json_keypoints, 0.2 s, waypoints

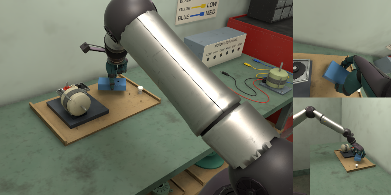R 661 -374 63, 0 1 -100, 61 -80 -1, 49, tips 15 14 124, 24 78 125, 7 78 125, -10 41 57, -21 40 53. Camera 72 363 585, 43 -73 -53, -84 -54 6
{"arm": {"points": [660.8, -375.0, 183.0, 639.9, -346.3, 63.3, 681.7, -401.2, 62.7], "thumb": [14.8, 14.2, 124.2], "index": [24.1, 78.1, 125.1], "middle": [6.7, 78.3, 125.1], "ring": [-9.7, 40.7, 57.4], "little": [-21.5, 40.5, 52.5]}}

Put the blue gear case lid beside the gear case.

{"arm": {"points": [625.1, -356.1, 186.1, 619.3, -329.7, 66.1, 630.3, -382.7, 66.2], "thumb": [17.0, 43.0, 117.8], "index": [22.7, 62.6, 122.2], "middle": [5.9, 63.2, 121.1], "ring": [-9.8, 40.4, 57.9], "little": [-21.3, 40.9, 51.7]}}
